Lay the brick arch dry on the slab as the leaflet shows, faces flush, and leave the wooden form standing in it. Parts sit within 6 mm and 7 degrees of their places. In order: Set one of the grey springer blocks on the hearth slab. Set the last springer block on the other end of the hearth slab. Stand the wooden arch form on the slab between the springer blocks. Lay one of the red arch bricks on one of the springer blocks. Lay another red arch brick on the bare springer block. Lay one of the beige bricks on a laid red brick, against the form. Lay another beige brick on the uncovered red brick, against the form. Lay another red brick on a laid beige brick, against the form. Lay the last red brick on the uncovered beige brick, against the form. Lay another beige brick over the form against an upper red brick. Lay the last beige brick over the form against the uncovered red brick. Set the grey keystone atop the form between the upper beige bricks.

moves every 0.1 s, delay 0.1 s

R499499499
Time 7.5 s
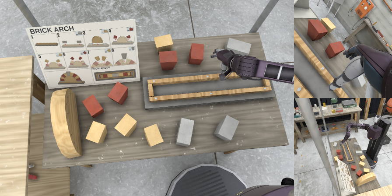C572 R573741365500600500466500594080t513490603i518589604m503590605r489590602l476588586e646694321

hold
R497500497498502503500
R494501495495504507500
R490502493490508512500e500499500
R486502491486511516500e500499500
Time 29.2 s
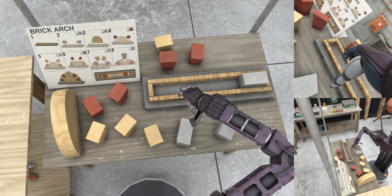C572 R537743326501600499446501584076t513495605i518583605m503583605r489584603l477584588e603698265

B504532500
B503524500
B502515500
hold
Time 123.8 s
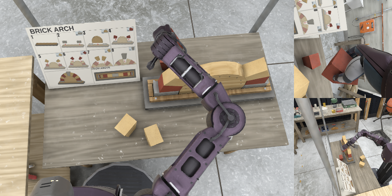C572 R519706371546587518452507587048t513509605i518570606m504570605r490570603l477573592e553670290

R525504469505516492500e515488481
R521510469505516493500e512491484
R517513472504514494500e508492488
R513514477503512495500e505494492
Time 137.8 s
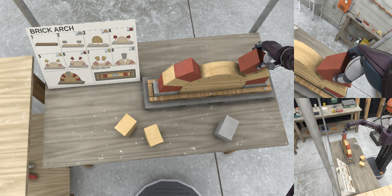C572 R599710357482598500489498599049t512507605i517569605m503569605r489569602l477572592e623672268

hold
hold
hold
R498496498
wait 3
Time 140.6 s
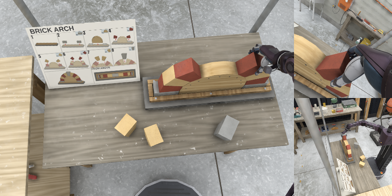C572 R600717357481598499489499599073t513496604i518582606m503582606r490582602l476582589e624676268

R501470497500497499500l500501500
R497465494501493499500
R486467487502487499500
R475472480502483499500
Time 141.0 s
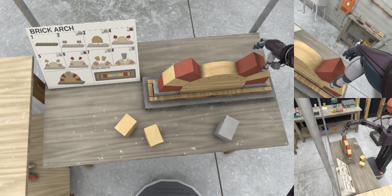C572 R600705356482598499483498599076t513495604i518583605m503584605r490584602l476583588e623671268

R466477475502480499500
R462481472502480499500
R460488471502479498500e505494494
R459494470502479498500
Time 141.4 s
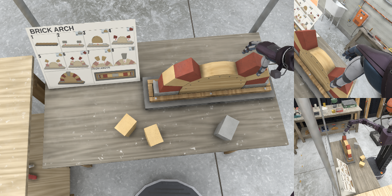C572 R589697348484599498461496592076t513495604i518583605m503584605r490584602l477582589e626668265

R459501469502479499500
R459507468502479499500
R460513469502479499500
R461518469502479499500
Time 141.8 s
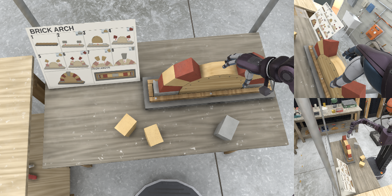C572 R571698334488599497434494574076t513495604i518583605m503584605r490584602l477582589e627668264

R462522469502479499500
R463524470502480499500e497508504
R463526470501480499500
R463527471501479498500
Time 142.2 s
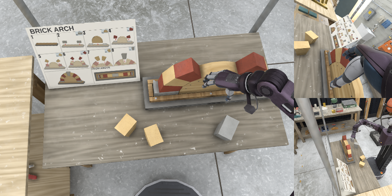C572 R556707323491600497415494553076t513495604i518583605m503584605r490584602l477582589e627672265

R463528472501479498500
R462528473502479499500
R461530474502480499500
R460531475502479498500
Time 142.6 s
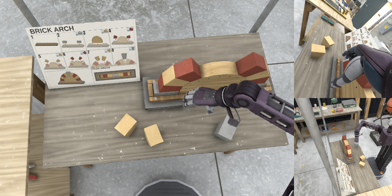C572 R542718312494600497404495526076t513495604i518583605m503584605r490584602l477582589e622677270

R459531477502479498500
R459531479502480499500e469515519
R458533481501480499500e464517519
R458534483501480498500e460519518
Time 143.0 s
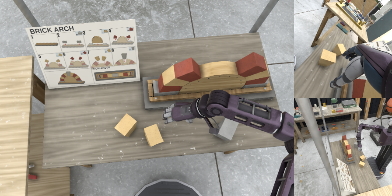C572 R526731304497600498400497498076t513495604i518583605m503584605r490584602l477582589e611684277

R459535485502480498500e459522515
R462534486502481499500e459521512
R471529488501485499500
R480522492501490500500
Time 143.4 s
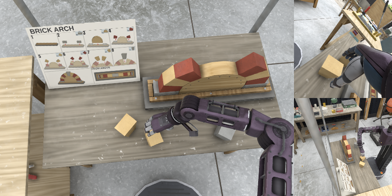C572 R512743299500600499403500474076t513495604i518583605m503584605r490584602l477582589e595692284

R490512496501495500500
R496505498
hold
hold
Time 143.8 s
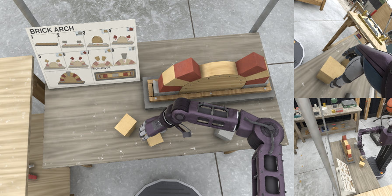C572 R507749297500600500406500465076t513495604i518583605m503584605r490584602l477582589e589696285

hold
hold
hold
R500500500
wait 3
R499507499
R498515499500499500500
R498522498
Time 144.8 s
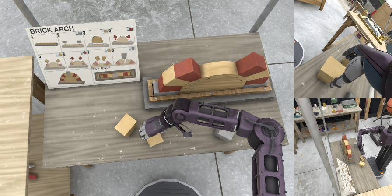C572 R507750297500600500406500465076t513495604i518583605m503584605r490584602l477582589e589696285

R499523499t500505500i500496500m500496500r500496500l500498501
R499522499t500512502i500495501m500498500
R499519499500500500500t500504500i500497500m500496500
R499516499t500515501i500494501m500496500
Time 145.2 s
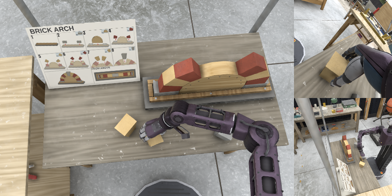C572 R507758297500600500407500464071t513497604i518581606m503582605r490582602l477581589e588702283

R500512499t500497499i500500499m500498500
R500506499
R499502499t500492499
hold
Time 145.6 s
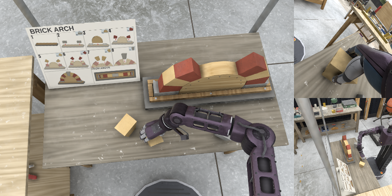C572 R507764297500600500407500464062t513503605i518578606m503578605r490580602l477581590e587705283

Rt500504500i500494500m500495500r500495500l500496502
hold
Rt500505500i500494500r500495500l500496502
Rt500504500i500494500m500495500r500495500l500501499
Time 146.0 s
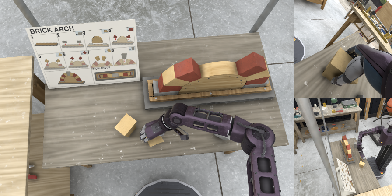C572 R507764297500600500407500464062t513502605i518576605m503576606r490577602l476579590e587705283

Rt500504500i500494500m500495500r500495500
Rt500504500i500498500m500495500r500495500
Rt499500500m500499500r500494500l500499500
Rt501517499i500491500m500496499
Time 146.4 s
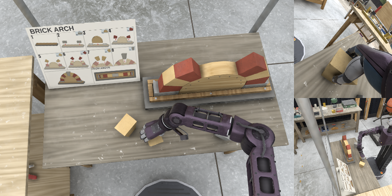C572 R507764297500600500407500464052t513506605i518571605m503571606r490571602l477577591e587705283

Rt502534493i499482498m501491498l500498501
Rt504546485i499476495m501488497r500495499
Rr500494499l500499500
Rt504545484i500474494m500486497
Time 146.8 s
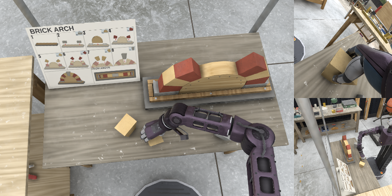C572 R507764297500600500407500464049t513508605i517569605m503570605r489569602l477575592e587705283

Rt503544485l500498501
hold
Rl500498501
R499499499
R500495499
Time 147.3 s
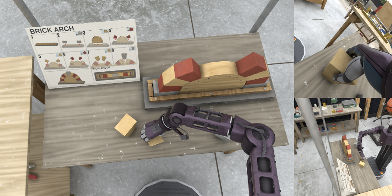C572 R507764297500600500407500464048t513508605i518570605m503570605r489569602l477574592e587705283

R500489499
R500479500500502500500l501499500e505485504
R502472501501504500500e508479505
R507466504502509499500
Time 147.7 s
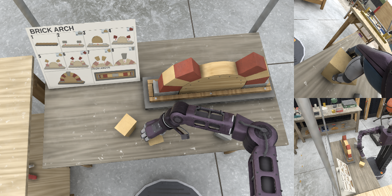C572 R507759297500600500406500465048t515508605i518570605m503569605r489569602l477573592e588703283

R513464507503513498500
R518461511503517498500t500545484m501487497r501494499l500501500
R521461512504519498500
R522461513504520498500
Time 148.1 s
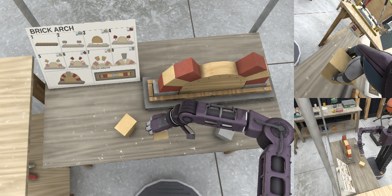C572 R513745301503600503401503484048t515508605i518570605m503569605r490568602l477573592e595692284

R523463513504520497500
R523465514504520497500t499544484e521470493
R524466514504521497500e520471491
R524467513504520498500e519475490
